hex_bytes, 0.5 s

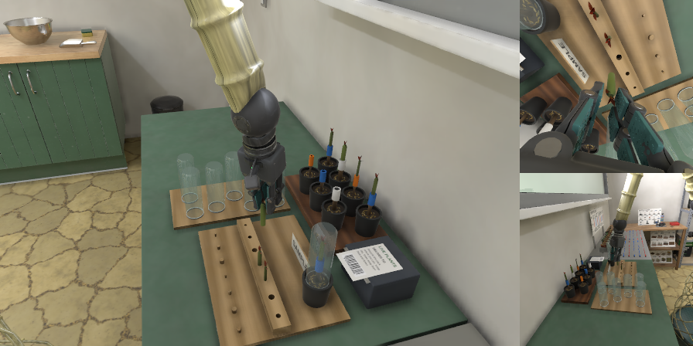R 22 483 629, 12 97 19, -85 0 52, 20. Base. Camera 644, 1 55 83, 100 -1 0

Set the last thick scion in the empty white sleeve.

2F753570A800800800D57800800800
